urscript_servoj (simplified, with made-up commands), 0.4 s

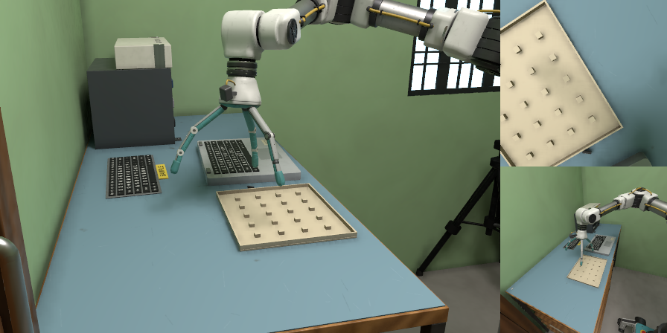R joints 117 44 -112 103 104 -69 115, 643 -172 74, 10 17 -98, 51 -86 -10, 175, tips 0 -125 183, 107 62 183, -108 62 183. Torso joints 284. Base. Camera 796 733 415, -19 -93 -33, -98 20 0
servoj([2.0376, 0.7669, -1.9613, 1.8000, 1.8197, -1.2008, 2.0010])
rq_move(0)
set_thumb([0.000, -0.125, 0.183])
set_index([0.107, 0.062, 0.183])
set_middle([-0.108, 0.062, 0.183])
set_torso([0.284])
set_base([0.000, 0.000, 0.0000])

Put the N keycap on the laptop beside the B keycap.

servoj([2.0004, 0.7401, -2.0113, 1.7870, 1.7851, -1.1261, 2.0076])
set_thumb([0.000, -0.124, 0.183])
set_index([0.108, 0.062, 0.183])
set_torso([0.282])
